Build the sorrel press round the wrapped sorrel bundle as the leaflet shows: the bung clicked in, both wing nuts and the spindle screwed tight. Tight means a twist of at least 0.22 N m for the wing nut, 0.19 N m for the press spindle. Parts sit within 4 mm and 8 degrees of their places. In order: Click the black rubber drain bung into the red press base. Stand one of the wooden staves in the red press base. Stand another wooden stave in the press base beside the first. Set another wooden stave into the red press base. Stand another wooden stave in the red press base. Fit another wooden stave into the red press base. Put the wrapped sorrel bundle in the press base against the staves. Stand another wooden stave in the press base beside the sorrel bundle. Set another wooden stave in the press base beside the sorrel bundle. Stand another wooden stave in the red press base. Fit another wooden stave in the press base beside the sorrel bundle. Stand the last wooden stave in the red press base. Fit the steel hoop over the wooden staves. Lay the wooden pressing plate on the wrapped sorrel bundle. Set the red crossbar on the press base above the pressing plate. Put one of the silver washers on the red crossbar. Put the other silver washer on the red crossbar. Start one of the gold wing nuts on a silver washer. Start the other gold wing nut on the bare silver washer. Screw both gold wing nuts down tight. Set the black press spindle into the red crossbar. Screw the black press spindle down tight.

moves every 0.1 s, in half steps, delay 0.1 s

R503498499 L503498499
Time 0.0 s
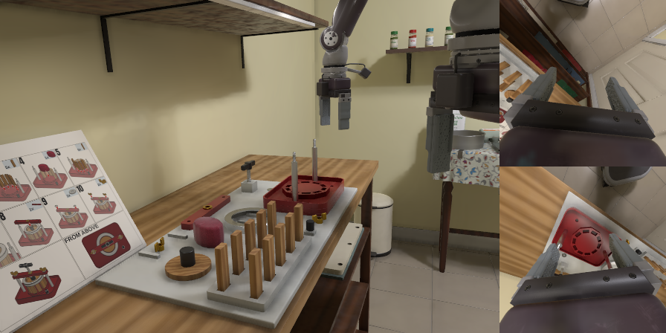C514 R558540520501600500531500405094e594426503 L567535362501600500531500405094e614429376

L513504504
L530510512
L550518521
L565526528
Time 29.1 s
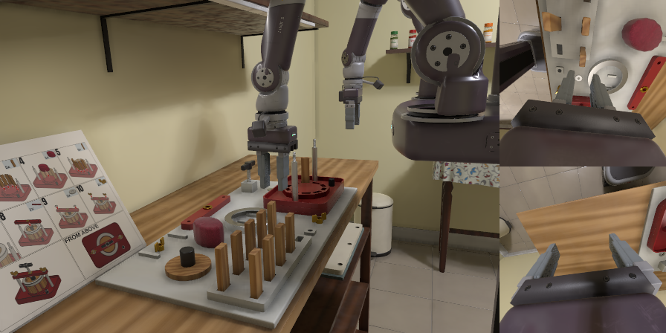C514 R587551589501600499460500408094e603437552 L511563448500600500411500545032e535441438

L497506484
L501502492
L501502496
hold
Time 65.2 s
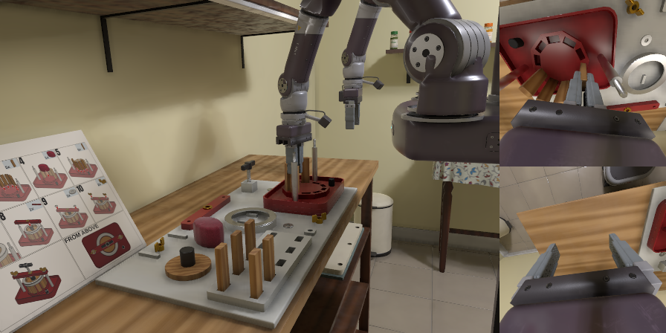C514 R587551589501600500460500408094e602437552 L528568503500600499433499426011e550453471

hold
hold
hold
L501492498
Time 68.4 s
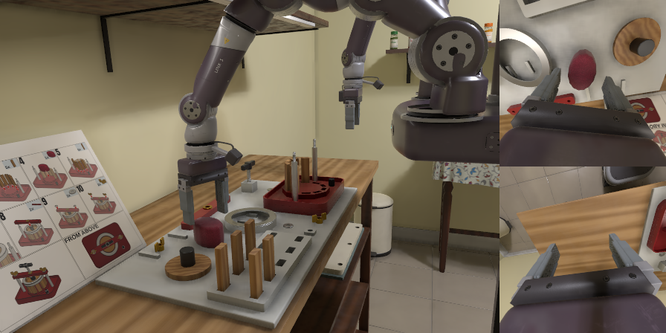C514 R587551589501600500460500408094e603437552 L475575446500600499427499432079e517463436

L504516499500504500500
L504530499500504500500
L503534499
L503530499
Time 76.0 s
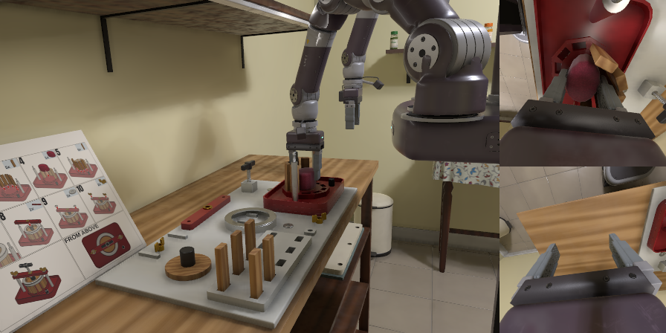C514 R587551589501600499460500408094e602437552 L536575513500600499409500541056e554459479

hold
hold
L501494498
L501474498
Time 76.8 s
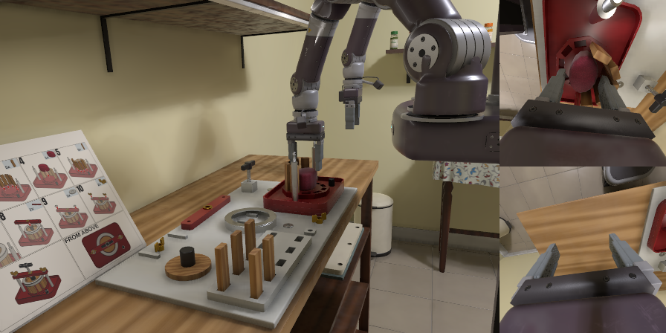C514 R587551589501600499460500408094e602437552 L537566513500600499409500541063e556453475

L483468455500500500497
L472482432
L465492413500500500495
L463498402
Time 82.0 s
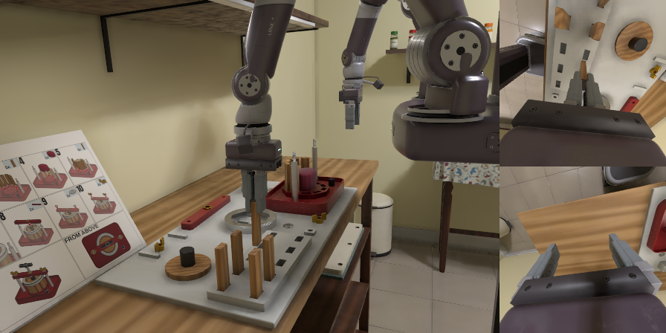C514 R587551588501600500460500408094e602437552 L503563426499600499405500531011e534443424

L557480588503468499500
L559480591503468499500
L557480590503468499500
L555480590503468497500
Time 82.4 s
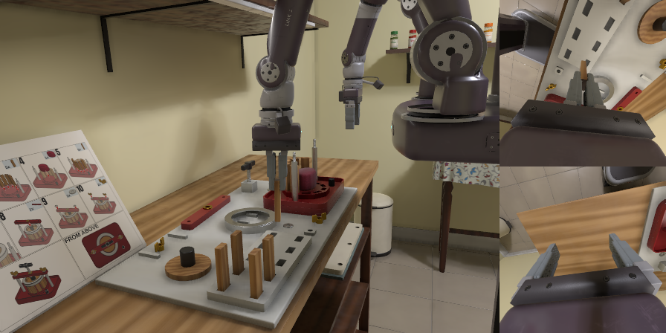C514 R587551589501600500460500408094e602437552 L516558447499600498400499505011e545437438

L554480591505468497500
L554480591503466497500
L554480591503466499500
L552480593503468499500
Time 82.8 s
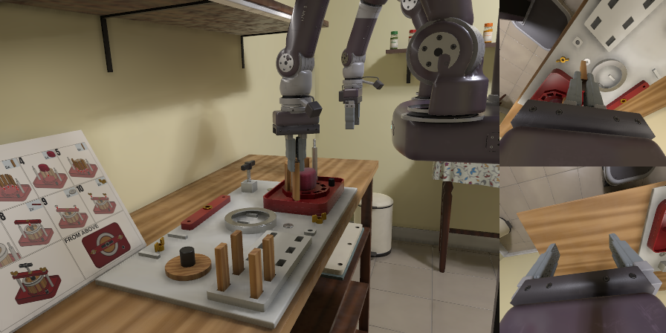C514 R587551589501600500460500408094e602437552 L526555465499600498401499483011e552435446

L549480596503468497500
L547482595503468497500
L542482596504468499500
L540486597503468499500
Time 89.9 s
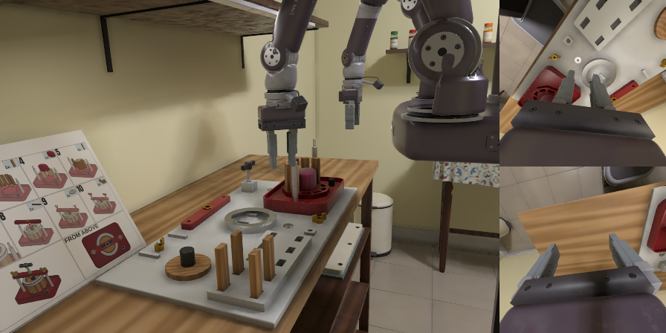C514 R587551589501600499460500408094e602437552 L516552457500600500401500486032e548435441

L470520393497530501500
L472520394497530501500
L474520394497530501500
L478522394497528503500
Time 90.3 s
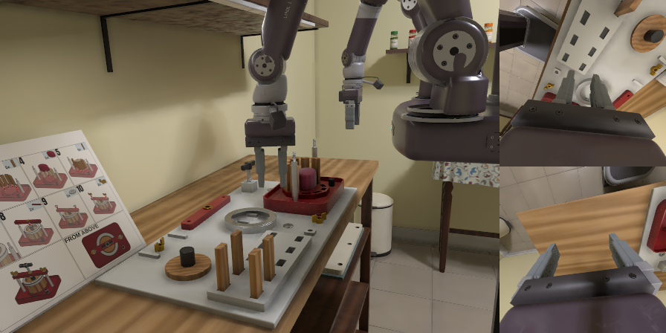C514 R587551589501600499460500408094e602437552 L510557435501600501400501509032e542437430

L482522393497528503500
L488520395497528501500
L495518399497528501500
L501518412496524501500
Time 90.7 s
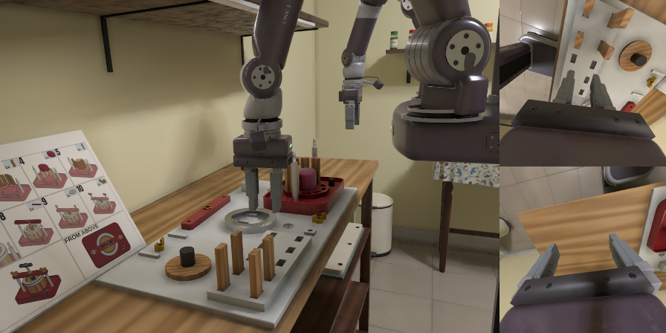C514 R587551589501600499460500408094e602437552 L506561413500600501405500530032e537441417

L504514436496518501500
L505510460497512501500
L502506480
hold
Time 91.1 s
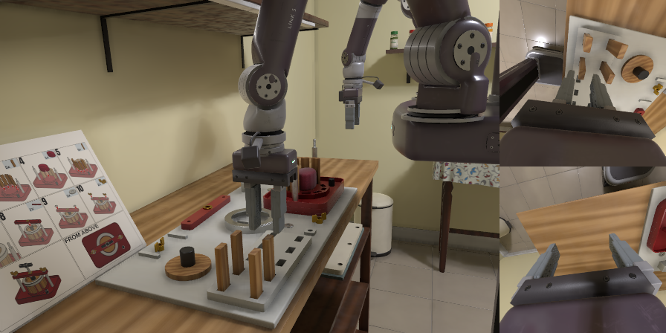C514 R587551588501600500460500408094e602437552 L507564401500600500409500541032e535443408

L503502499
hold
hold
hold
hold
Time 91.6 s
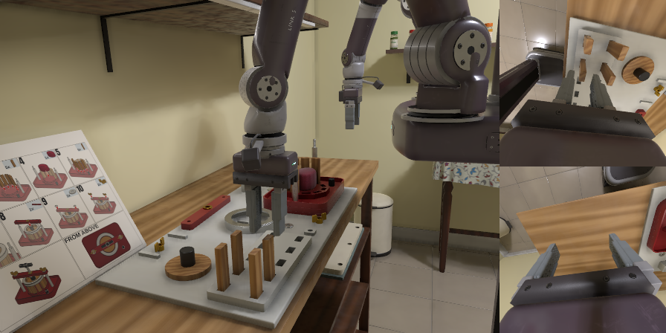C514 R587551588501600500460500408094e602437552 L507565401500600500409500541032e535444408

hold
hold
L502498501
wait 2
L504514501500498500500
L504530501500496500500
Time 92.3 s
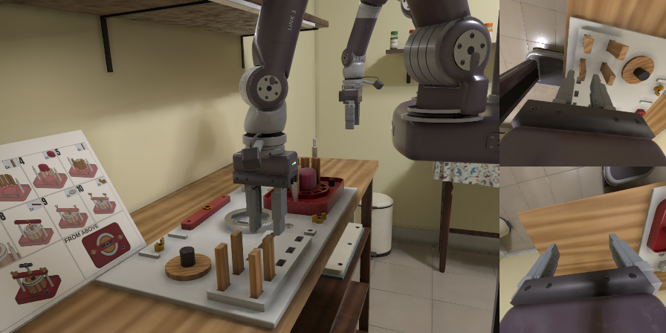C514 R587551588501600500460500408094e602437552 L507565401500600500409500541032e535444408

L504534499500496500500
L503528499
L503516499
L503508499
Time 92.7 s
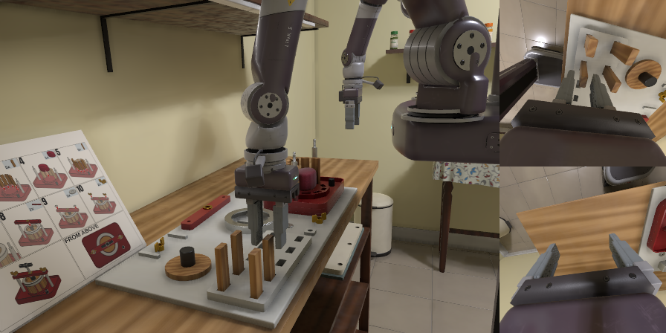C514 R587551588501600500460500408094e602437552 L507571401500600500408500539032e531449407

hold
hold
L502498501500500500468
hold
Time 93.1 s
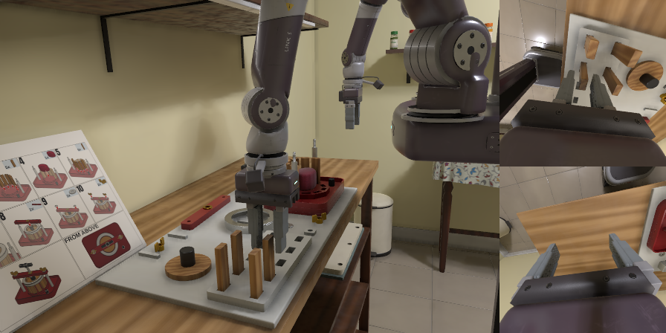C514 R587551588501600500460500408094e602437552 L507573401500600499408500539029e530450407

hold
hold
L503494499
L503478499
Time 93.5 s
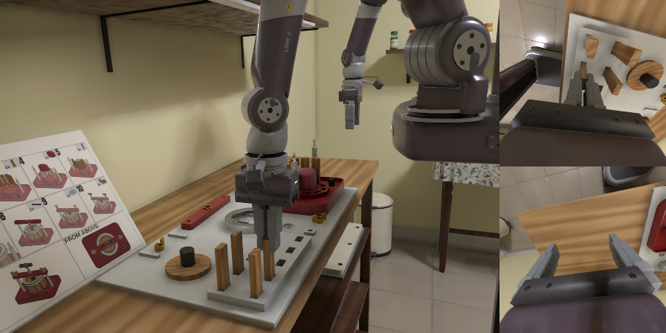C514 R587551588501600500460500408094e602437552 L507573402500600499408500539011e530450407

L502460501
L501458515500498500500
L501464536500494500500
L503466562500492500500
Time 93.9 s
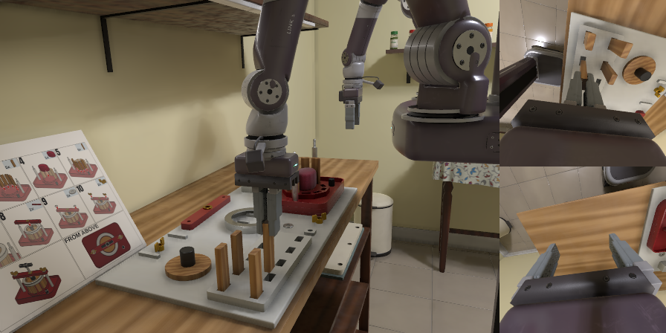C514 R587551588501600500460500408094e602437552 L507565404499600499407500538011e534444409

L507466582503490499500
L513466595503486499500
L520466599503486499500
L524466600504486499500
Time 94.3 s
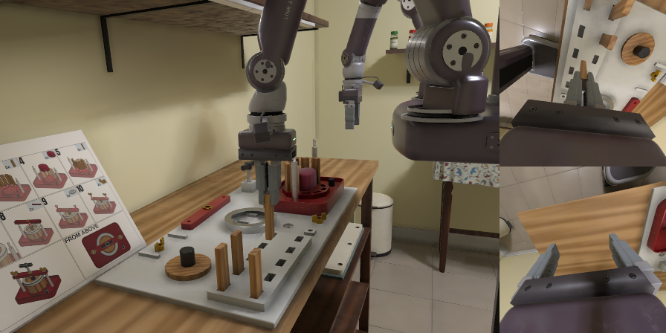C514 R587551589501600500460500408094e602437552 L509558422500600498404500529011e539439420

L526466599504486499500
L531466597503486499500
L533466597503486499500
L538468597504486499500
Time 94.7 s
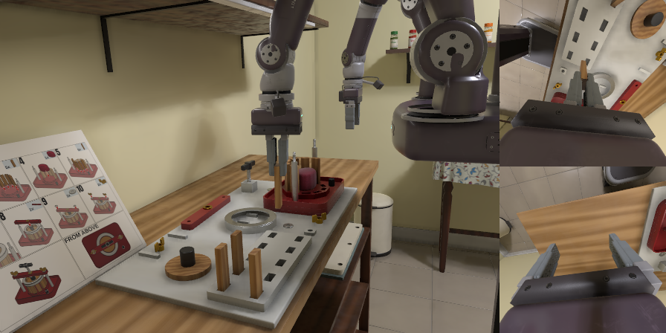C514 R587551589501600500460500408094e602437552 L516550446499600498402499518011e549432434

L540468595504484499500
L541466593503484497500
L543466594503486497500
L545468593503486499500
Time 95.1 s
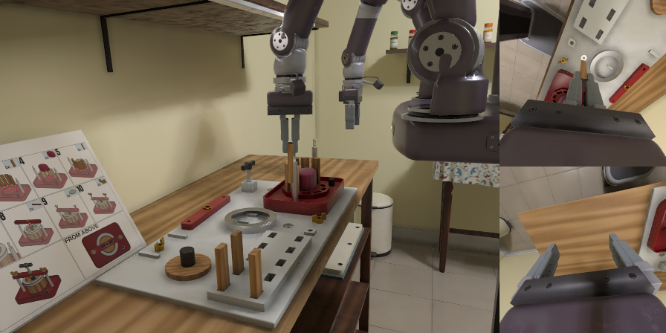C514 R587551589501600500460500408094e602437552 L523543464499600498400499507011e555430440

L545470593503486499500
L547476593503486497500
L547488593503486497500
L548506591503484499500
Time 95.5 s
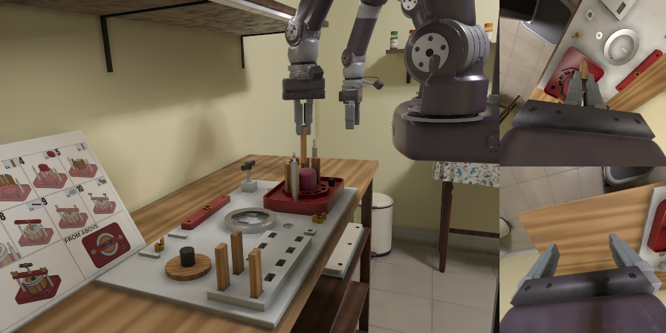C514 R587551589501600500460500408094e602437552 L534538487499600498400499496011e562430449

L548522590503484499500
L549534588504486499500
L548540585504486499500
L543548575503488499500
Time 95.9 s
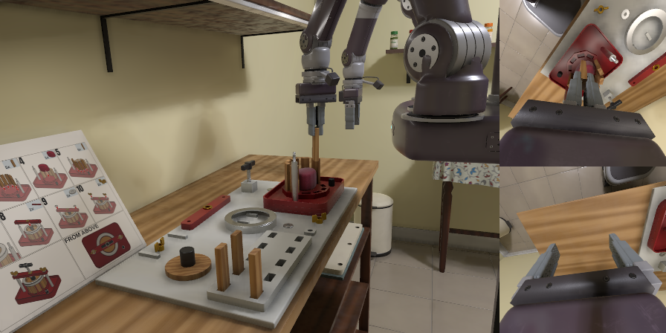C514 R587551589501600500460500408094e602437552 L543543504499600498401499486011e564434460

L537554561503490499500
L524558537
L510558516
L503550503503498499500
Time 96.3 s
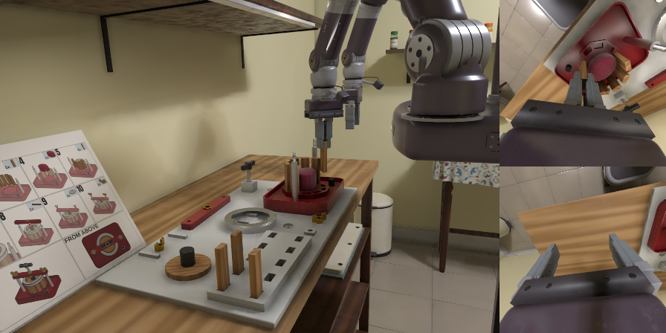C514 R587551589501600500460500408094e602437552 L549557515499600499402499480011e565446474

L503538499
L501522498
hold
L501500496
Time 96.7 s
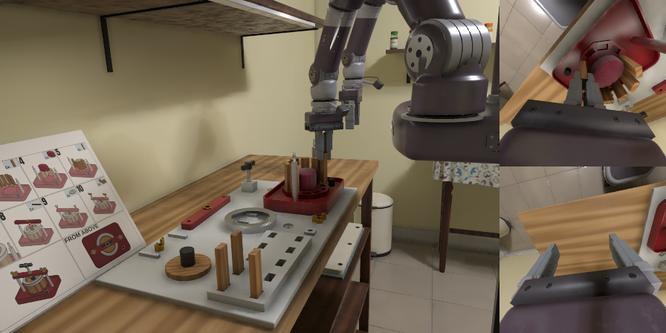C514 R587551589501600500460500408094e602437552 L549563516500600499402500479011e564450476

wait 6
L501498496
hold
hold
hold
L499500497
L496502499
L496504499
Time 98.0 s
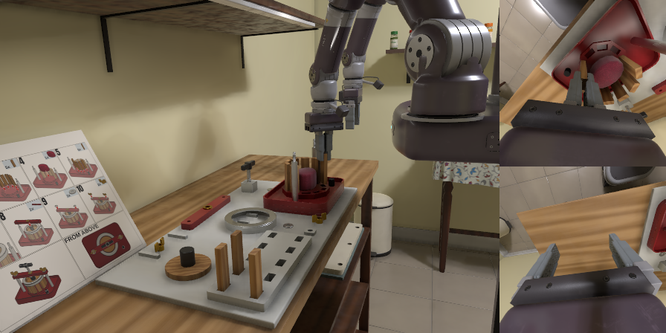C514 R587551589501600499460500408094e602437552 L549563515500600499402500479011e564450476

L499506497
L501508496
L501508496
L501508498
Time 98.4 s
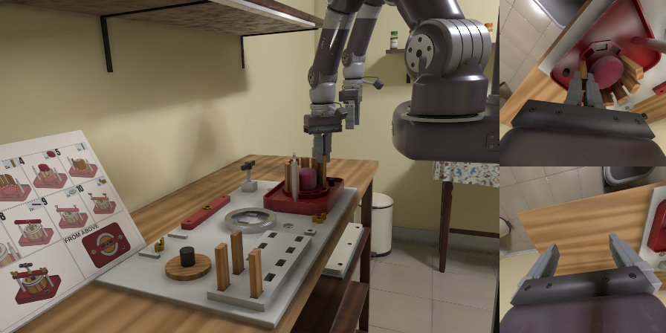C514 R587551589501600499460500408094e602437552 L549564515500600499402500479011e563451477

L501510496
L501514496
L499510496
L501508496
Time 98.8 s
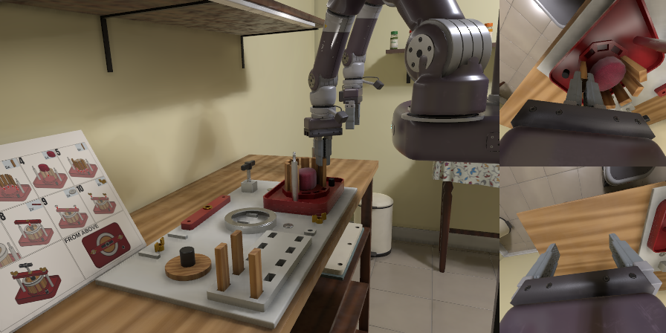C514 R587551589501600499460500408094e602437552 L549566516500600500402500479011e563452477

L501508496
L501510496
L501512496
L501498498
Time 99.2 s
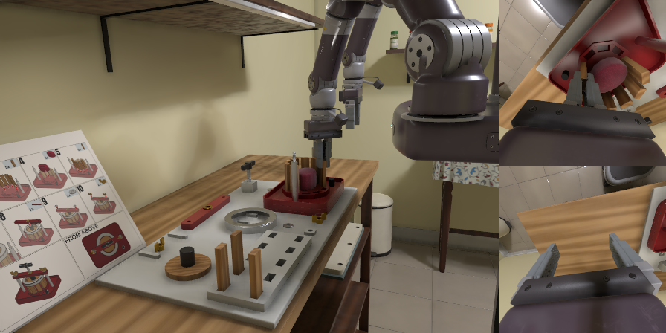C514 R587551589501600500460500408094e602437552 L549568516500600499402500479011e562453478

hold
hold
hold
L501498496
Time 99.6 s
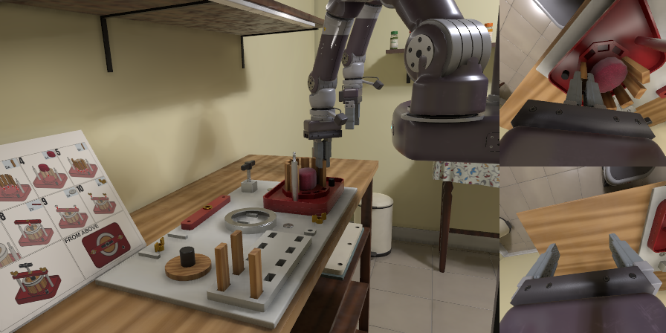C514 R587551589501600499460500408094e602437552 L549568516500600499402500479011e562453478

hold
L501500496500500500511
hold
hold
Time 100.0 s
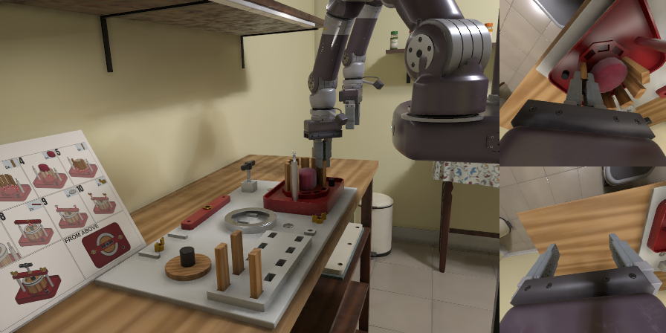C514 R587551589501600499460500408094e602437552 L549568516500600499402500479011e563453478

hold
L501496498
L501480496
L501460496
L496452488500502500500
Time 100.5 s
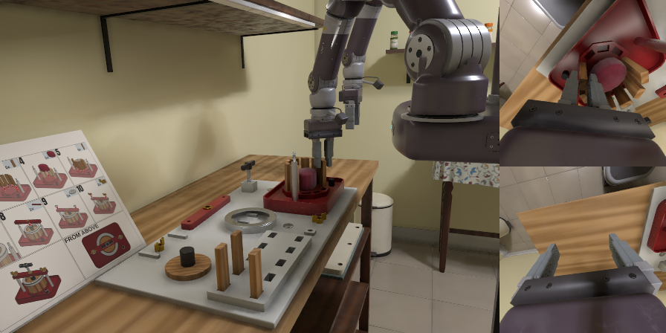C514 R587551589501600499460500408094e602437552 L549566515500600499402500479022e563452477

L489454475500504500500
L479456455500508500500
L467452432500512500500
L460454417500514500500
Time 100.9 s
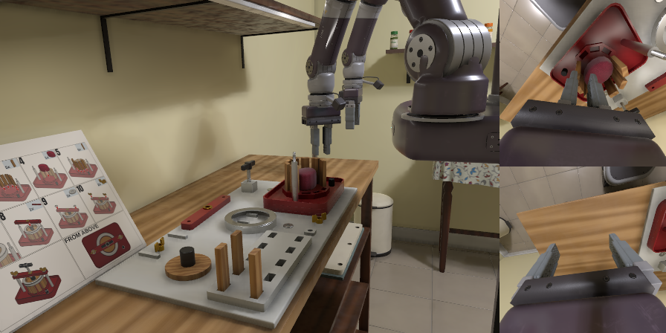C514 R587551589501600499460500408094e602437552 L545555509500600500401500484022e562442467

L456460410498514499503
L453472405497514501500
L452486402497516501503
L451500400497516501500
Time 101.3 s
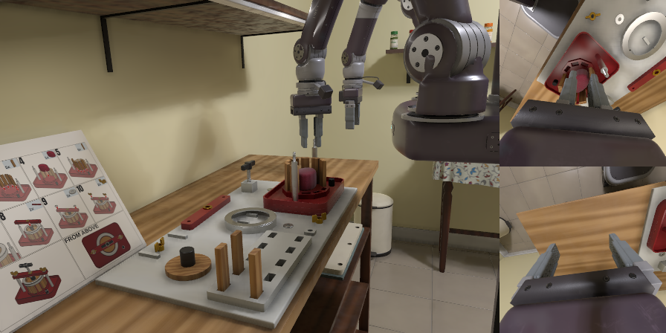C514 R587551589501600499460500408094e602437552 L537548492500600500400500493025e560435457

L451510400497516501500
L451516400497516501500
L451520400497516501504
L451520400499516504500
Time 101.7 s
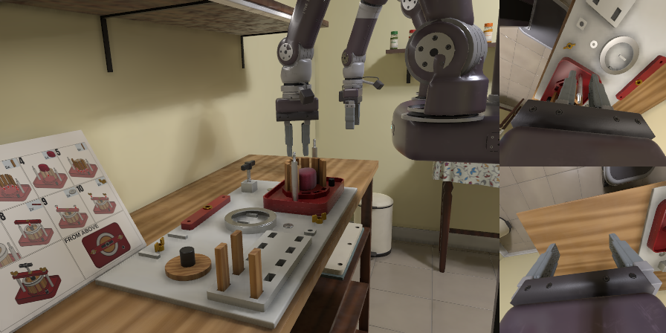C514 R587551589501600499460500408094e602437552 L526550471501600500400501505026e554434446

L451520400499516504500
L451520398497516501500
L451522400497516501500
L453522400497516503500
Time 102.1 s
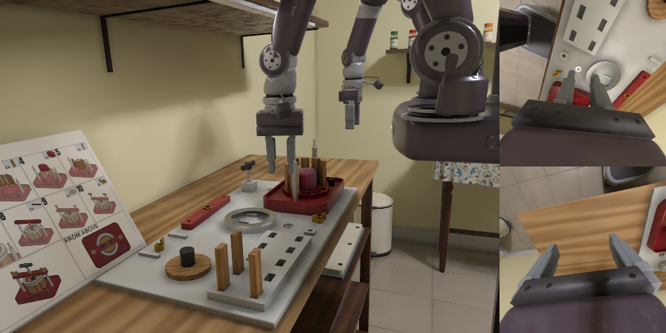C514 R587551589501600499460500408094e602437552 L514555448501600501402501519030e543437434

L453520400497516503500
L451520400497514501500
L451522400497514501500
L454520403497516501500
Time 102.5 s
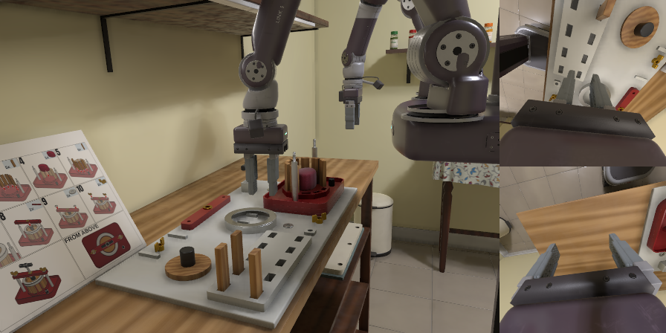C514 R587551589501600499460500408094e602437552 L504559429500600501404500529030e537440425

L458518410497514501500
L465516427497512503500
L475514448497508503500
L487508468497504501500
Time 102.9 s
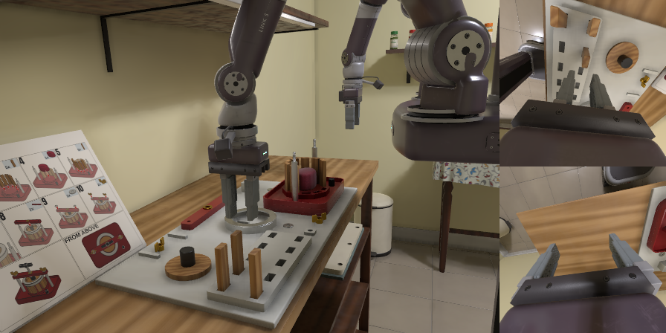C514 R587551588501600500460500408094e602437552 L495563411500600501408500539030e530446414

L494504485
hold
L501500498
hold
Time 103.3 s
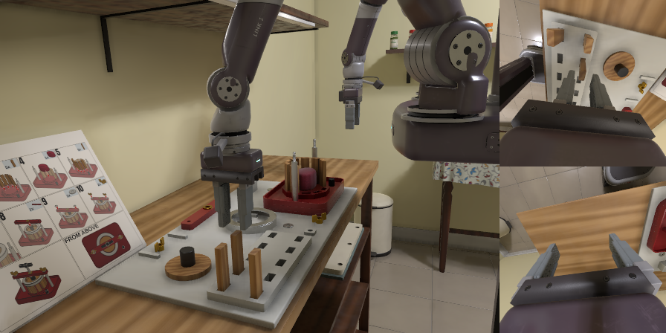C514 R587551588501600500460500408094e602437552 L493565407500600500409500540030e529448412

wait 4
L502498501
hold
hold
L504516499
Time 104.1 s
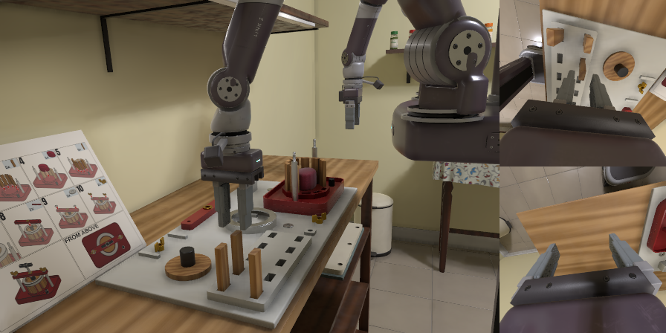C514 R587551588501600500460500408094e602437552 L493565407500600500408500540030e529448412

L504530499
L504534499
L503528499
L503518499
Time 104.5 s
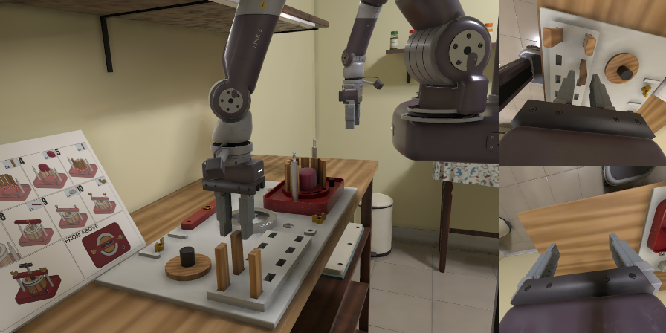C514 R587551588501600500460500408094e602437552 L493570407500600500409500540030e526451412

L503508499
hold
hold
L500498500500498500470
